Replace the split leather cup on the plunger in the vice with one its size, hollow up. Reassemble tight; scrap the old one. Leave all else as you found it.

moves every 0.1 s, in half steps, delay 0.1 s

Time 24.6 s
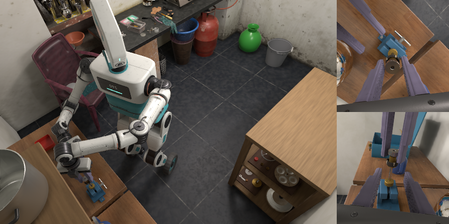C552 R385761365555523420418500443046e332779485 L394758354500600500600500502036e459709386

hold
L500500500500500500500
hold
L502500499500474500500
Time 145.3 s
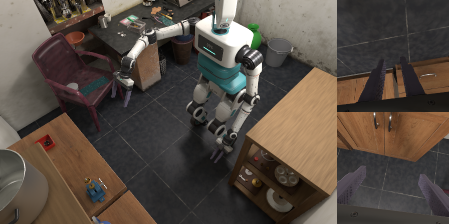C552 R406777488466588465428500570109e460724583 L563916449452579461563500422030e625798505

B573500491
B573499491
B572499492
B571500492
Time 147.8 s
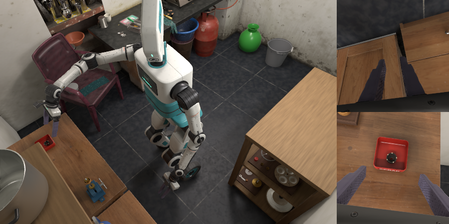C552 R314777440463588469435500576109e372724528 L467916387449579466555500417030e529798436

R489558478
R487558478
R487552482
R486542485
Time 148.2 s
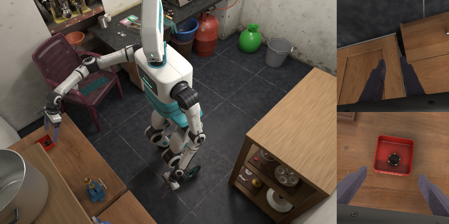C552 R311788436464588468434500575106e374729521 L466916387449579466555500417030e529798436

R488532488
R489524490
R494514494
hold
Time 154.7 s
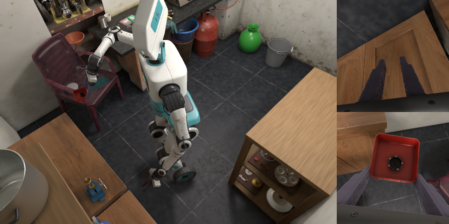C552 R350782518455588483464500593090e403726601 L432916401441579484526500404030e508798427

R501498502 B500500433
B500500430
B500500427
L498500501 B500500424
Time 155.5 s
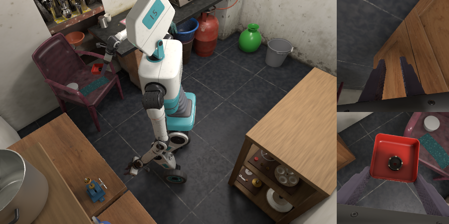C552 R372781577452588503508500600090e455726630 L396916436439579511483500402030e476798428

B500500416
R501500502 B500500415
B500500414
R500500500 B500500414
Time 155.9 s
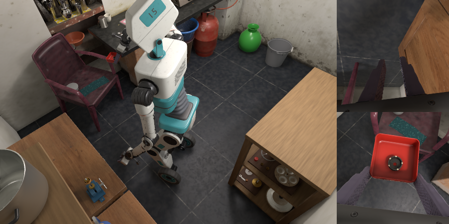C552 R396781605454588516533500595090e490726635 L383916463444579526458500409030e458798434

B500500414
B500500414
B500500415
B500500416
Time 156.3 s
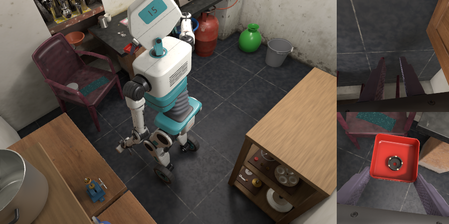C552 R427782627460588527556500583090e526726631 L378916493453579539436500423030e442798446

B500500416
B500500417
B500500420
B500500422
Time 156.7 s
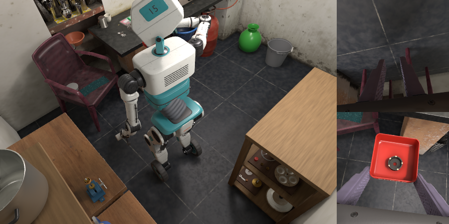C552 R462782639468588536575500566090e558726618 L380916522464579550419500442030e430798460

B500500424
B500500426
B500500429
B500500431
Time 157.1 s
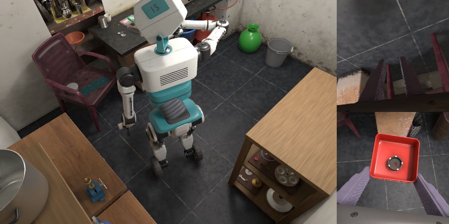C552 R495782642477588543589500546090e584726600 L388916548477579557407500463030e423798476

B500500435
B500500438
R498500501 L499500498 B500500442
B500500445
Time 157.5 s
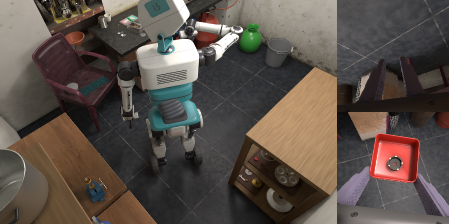C552 R524782639486588546596500528090e602726579 L400916567489579561402500482030e420798490

B500500450
B500500454
B500500458
B500500462
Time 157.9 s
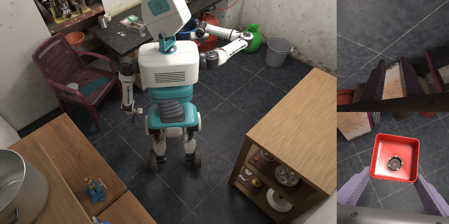C552 R545782632494588548599500512090e613726561 L412916581498579562400500498030e419798501

B500500467
R498500501 B500500472
B500500476
L499500498 B500500481
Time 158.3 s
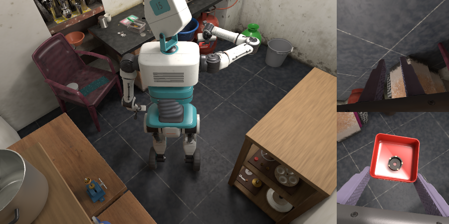C552 R558782626499588548600500502090e619726549 L421916589505579561400500508030e420798509

B500500486
R498500501 B500500491
hold
hold
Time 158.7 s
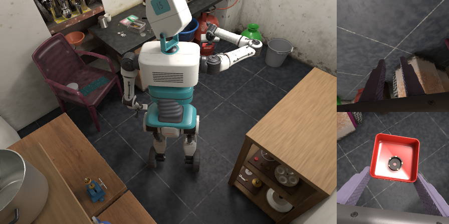C552 R564782623501588548600500497090e621726543 L425916592508579561401500513030e420798512

hold
hold
R507528500 L500494512502506499484
R516560500500502500500 L502488520502514499500
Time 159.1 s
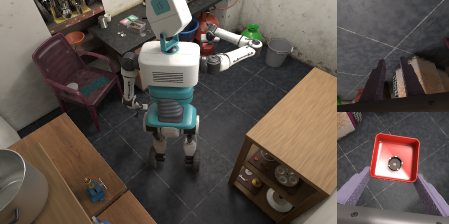C552 R564782623501588548600500497090e621726543 L425916592508579561401500513030e420798512

R523586500 L516486519503524498500
R527600498 L531488514502530496500
R527608495500502500500 L538488510504534495500e476494522
R526608494 L538488505504534495500e485496518
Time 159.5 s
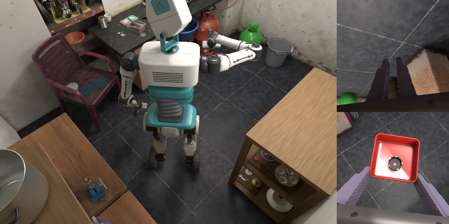C552 R569799623502588548600500496090e622733540 L428913596519577561404501528014e413797516

R525606492502502499500 L539490500502534496500e488496519
R523606488502504499500 L539490500504534495500e490496522
R522608487 L538490498505534497500
R521606485501502502500e491536496 L536492495505534497500
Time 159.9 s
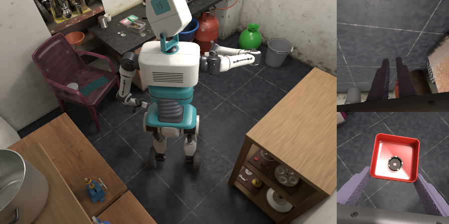C552 R574823621503588548600500494090e621741537 L437911596536575556415502552014e410796520

R519606482e489536497 L537492492504534495500
R518606480500502500500e486540497 L535492488502534496500
R516606476 L531492486502534496500
R517606474502502499500 L529494483504534495500
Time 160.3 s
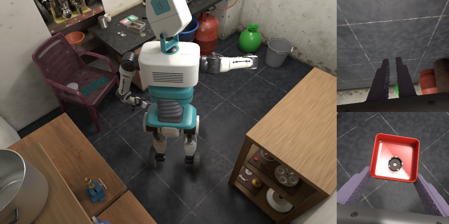C552 R579846618503588548600500493090e619749537 L445909594551572547431502572014e409795525

R516606472502504499500 L531494482505534497500
R513600471 L531494482505532497500
R509576476500502500500e477538497 L520498483502526496500
R506554483e483528494 L514500489501518497500
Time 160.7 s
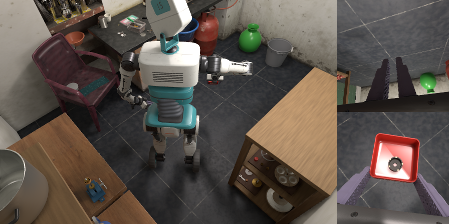C552 R582870612505588548600500491090e614761535 L451908590563569535451501587014e411795531

R502542487e482542474 L511500491502514499500
R500540488e473564444 L510498489502514499500
R502540487e462578425 L508498490502512499500
R507540484e448578420 L508500493500510500500
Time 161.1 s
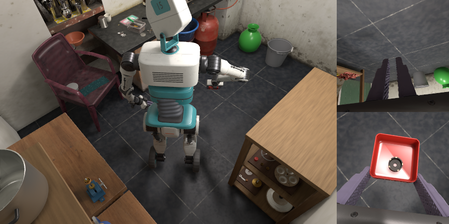C552 R582880609504588548600500491090e609771529 L454908588568568527463500593014e413795536

R507540484502502499500e433576423 L506500494500508500500
R506538487e416574429 L504498495502506499500
R509540483502502499500e411564444 L503500493502506499500
R509542480e421544465 L502500496499506498500
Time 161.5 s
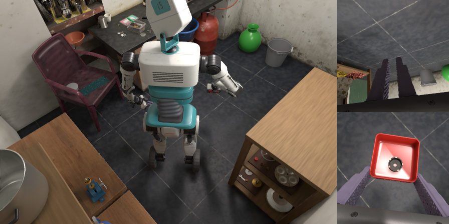C552 R583889606505588548599500490090e595788513 L455908587570567524468500595014e414795538

R506554478502502499500e425534484 L503500498
R504568472e441524502
R502570468500502500500
R503558477
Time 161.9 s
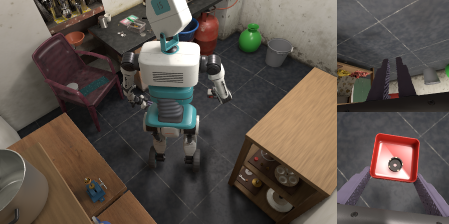C552 R585902599505588548599500489090e580795509 L456908586571567521471500596014e416794541

R500540484
R500518493
R500504500500502500500
hold
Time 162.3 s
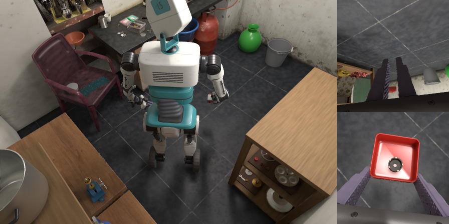C552 R585911596505588548599500488090e577796513 L456908586571567521471500596014e416794541

hold
B500500498
B500500490
B500500479
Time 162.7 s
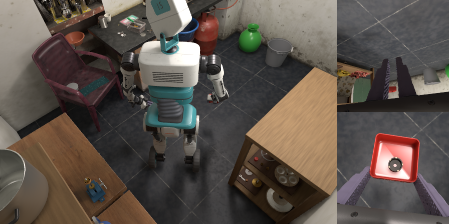C552 R585911596506588548599500487090e576796514 L456908586571567521471500596014e416794541

R502500499 L501500502 B500500467
B500500457
R501500497 B500500447
B500500439
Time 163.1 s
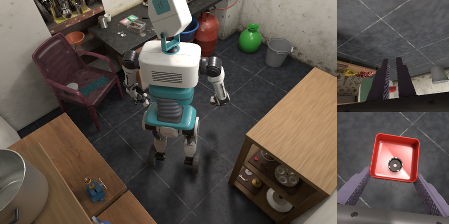C552 R594911587510588547598500478090e577796506 L464908589573567515480500598014e421794548

L503500501 B500500432
B500500427
R502500499 B500500424
B500500423
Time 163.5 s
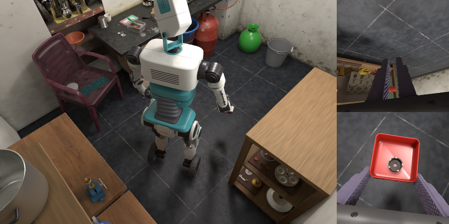C552 R609911564520588544591500459090e577796488 L483908593574567500500500600014e432794561

B500500424
B500500426
B500500430
B500500436
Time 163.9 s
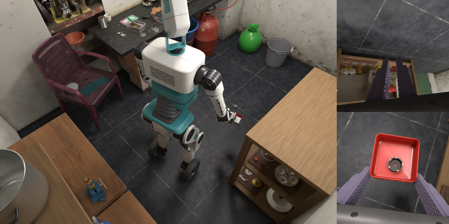C552 R621911535529588538579500439090e572796469 L505908593572567482523500597014e448794574

B500500444
R499500503 B500500453
L498500501 B500500463
B500500474
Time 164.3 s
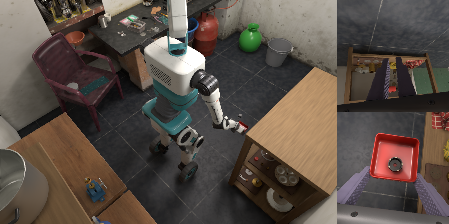C552 R626911512535588533567500426090e566796455 L521908589568567470540500592014e462794580

B500500486
R499500503 L498500501 B501500496
B506500500
B514500501
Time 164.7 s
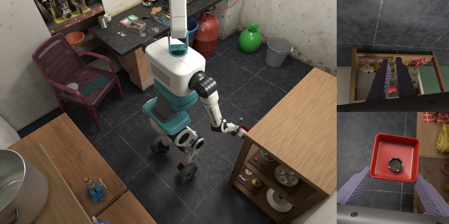C552 R626911506537588531563500423090e563796452 L526908588566567467545500589014e467794582

R502500499 B522500501
L500500500 B529500501
B536500501
B542500502
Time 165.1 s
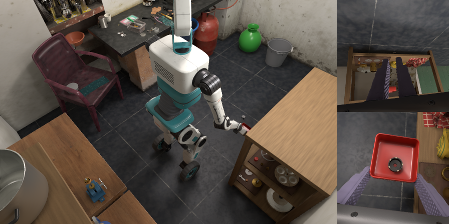C552 R633911512537588531564500423090e570796458 L532907593567567467544500590014e473794587

B548500502
B553500502
B558500502
B563500502
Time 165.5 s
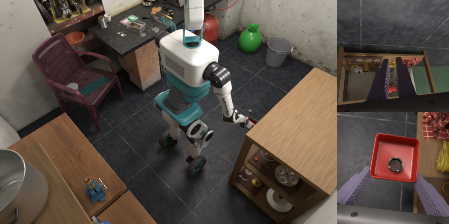C552 R648911526537588531564500423090e586796471 L547907607567567467544500590014e488794600

B566500503
B568501503
B570501503
B571500503
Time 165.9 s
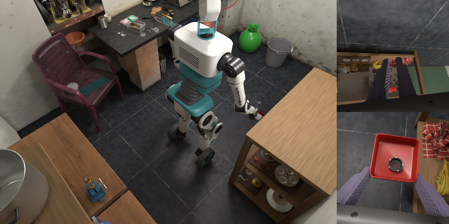C552 R670911545537588531565500424090e608796491 L568907625567567468543500590014e509794619

B571500503
B570500502
B569500502
B567500503
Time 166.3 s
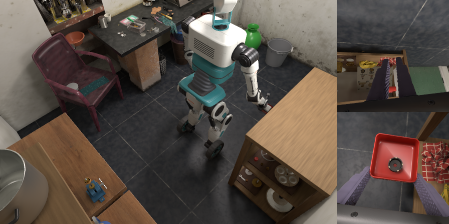C552 R694911567536588532565500424090e632796512 L591907646567567468542500591014e532794639

B564500503
B559500502
B555500502
B550500502
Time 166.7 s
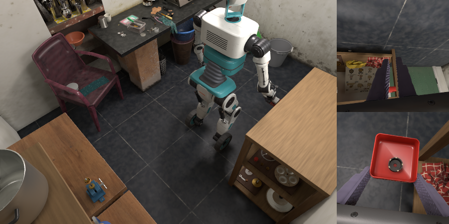C552 R715911586536588532566500425090e654796531 L612908665567567469542500591014e552794657

B544500502
B538500502
B531500501
B524500501
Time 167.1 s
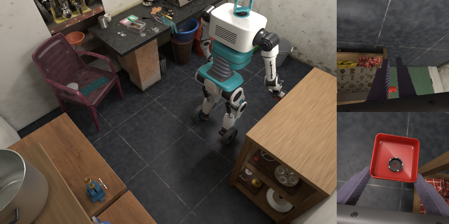C552 R730911600536588532566500425090e669796544 L626908678568567469541500591014e567794670

B516500501
B509500500
hold
hold
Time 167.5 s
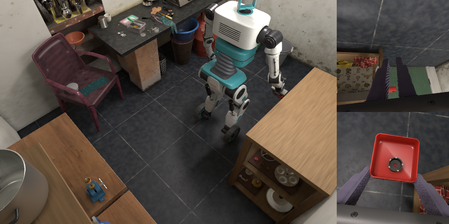C552 R736911606536588532567500425090e675796550 L632908684568567469541500591014e572794675

hold
hold
hold
R500502500 L500502500e500502500
R500506500 L500506500e500506500
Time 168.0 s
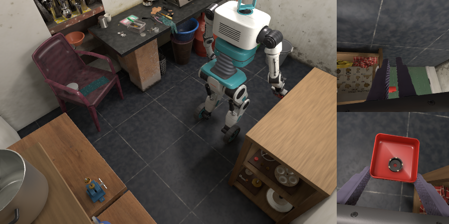C552 R735911606536588532566500425090e675796549 L632907683568567469541500591014e572794675

R500514500e500514500 L500514500e500514500
R500522500e499522498 L500522500e500522500
R500528500e499530498 L500530500e498530501
R500536500e499536498 L501536502e503536501
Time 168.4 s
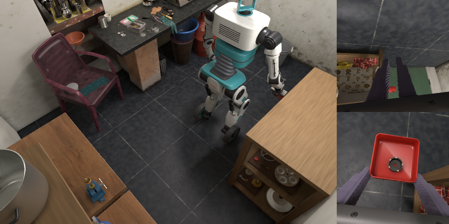C552 R735914606536588532566500425090e675799550 L631910683568567469541500591014e572797675

R500544500e502540503 L501544502e524538502
R501548502e505542509 L502550499e547538505
R500552500e504542511 L501554497e533540501
R500548500e501544506 L500550500e509542499
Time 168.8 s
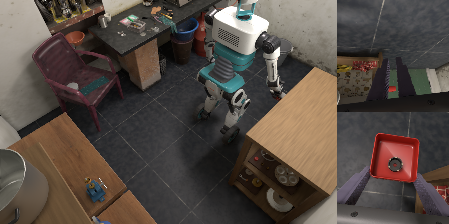C552 R735923606536588532567500425090e675807551 L632920683568567470541500591014e578805676

R500544500e501544502 L499548503e500544500
R500546500e501544502 L499548503e500544500
R502546499e501544502 L500548500e502544499
R500542500e497544499 L500546500e500544500
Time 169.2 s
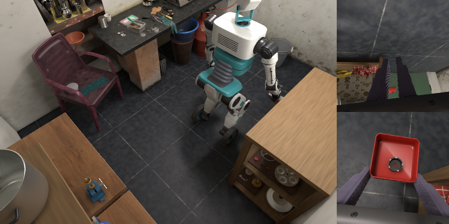C552 R736934606536588532566500425090e676817551 L632930683567568470541500591014e579815676

R500542500e497544499 L501546502e500544500
R499544498e500544500 L499546503e500544500
R500544500e501544502 L500548500e500544500
R500544500e501544502 L500548500e500544500
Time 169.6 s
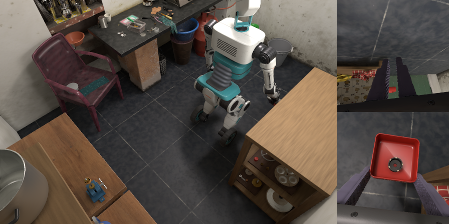C552 R735944606536588532566500425090e676827551 L632940683567567470541500591014e579825676

R500546500e499544503 L500548500e500544500
R500546500e499544503 L501548502e500544500
R500546500e501544502 L501548502e500544500
R500544500e501544502 L500548500e500544500
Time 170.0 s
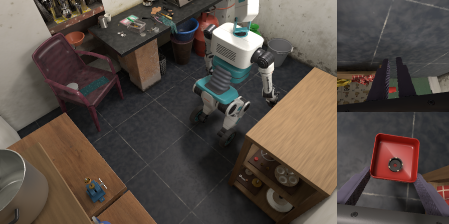C552 R735954606536588532566500425090e676837551 L632950683567568470541500591014e579835676

R500544500e500544500 L500548500e500544500
R500544500e500544500 L500546500e500544500
R499546498e500544504 L501548502e500544500
R500544500e498544501 L499548503e500544500
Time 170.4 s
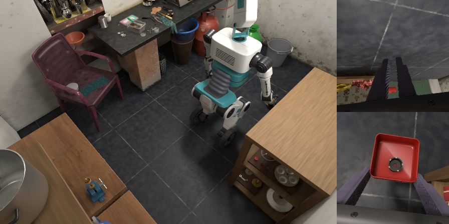C552 R735964606536588532566500425090e676847551 L632960683567567470541500591014e579845676

R500544500e501544502 L501548502e500544500
R500546500e501544502 L501548502e500544500
R500544500e500544500 L500546500e500544500
R500542500e498544501 L500546500e500544500
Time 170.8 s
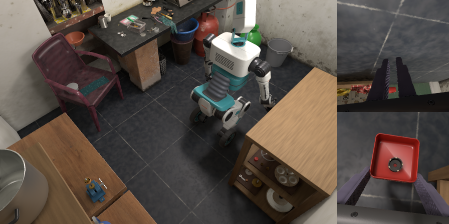C552 R736974606536588532566500425090e676857551 L632970683567568470541500591014e579855676

R499544498e498544501 L499548503e500544500
R500546500e500544504 L499548503e500544500
R500544500e500544500 L500544500e500544500
R500536500e496544493 L500540500e481546500
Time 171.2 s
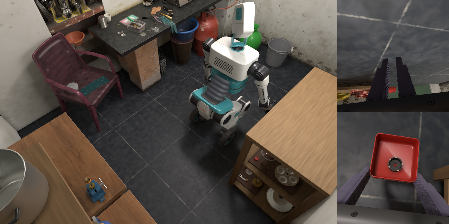C552 R735984606536588532566500425090e676867551 L632980683567568470541500591014e579865676

R499530498e494540485 L501532502e446544495
R502520499e498528492 L500522500e457532495
R500514500e500516500 L498512501e487516498
Re499506503 L500506500e503504501
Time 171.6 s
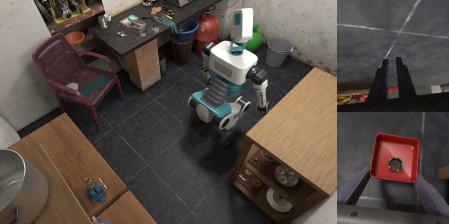C552 R736990606536588532566500425090e675876549 L632987683568567469541500591014e572874675

Le503500501
L500500500
hold
hold
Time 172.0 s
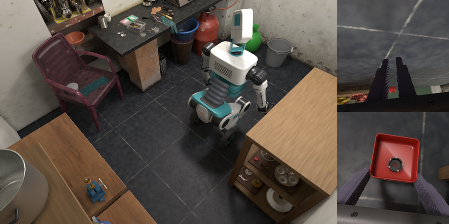C552 R735991606536588532566500425090e675876549 L632988684568567469541500591014e572875675

hold
Re492502507
Re484506512
Re478508513
Re477508516
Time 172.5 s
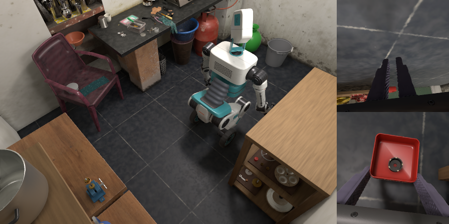C552 R735991606536588532566500425090e673877550 L632988683568567469541500591014e573875675

Re477508520
Re478506522
Re478506522
Re479506524
